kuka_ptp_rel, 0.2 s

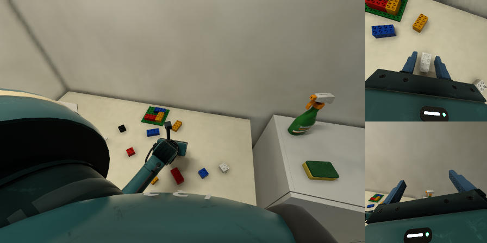R joints 49 63 -4 132 -113 61 11, 456 -237 1380, 89 45 -7, 45 -84 30, 110. L joints -16 4 -2 114 -17 -58 -151, 417 283 815, 65 25 -72, 36 -93 0, 44. Torso joints 474. Base. Head 33 48. Camera 95 43 1401, 56 37 -74, 55 -84 0

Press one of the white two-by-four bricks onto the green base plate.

R: PTP_REL {A1 -0.25, A2 0.02, A3 0.12, A4 0.05, A5 -0.04, A6 -0.11, A7 -0.03}
L: PTP_REL {A1 -0.01, A2 -0.33, A3 0.12, A4 -0.08, A5 1.23, A6 -0.98, A7 -1.41}
